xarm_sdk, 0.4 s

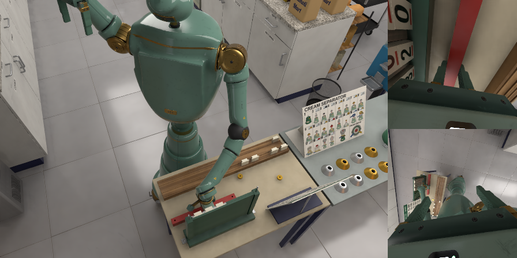R 283 -221 861, 15 -1 -99, -42 -91 -6, 110. L 415 244 25, 0 -1 -100, -77 -64 0, 27. Base. Camera 944 350 1364, -58 -17 -79, -28 96 0
right.set_servo_cartesian([283.0, -221.4, 860.6, -176.8, -7.9, -25.4])
right.set_gripper_position(850)
left.set_servo_cartesian([415.4, 244.0, 25.3, 179.8, -0.6, -50.6])
left.set_gripper_position(211)
base.move(0.0, 0.0, 0.0)

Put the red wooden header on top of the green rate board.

right.set_servo_cartesian([283.9, -221.3, 860.4, -176.8, -7.8, -25.4])
left.set_servo_cartesian([413.7, 245.1, 56.2, 179.7, -0.6, -50.5])
left.set_gripper_position(81)
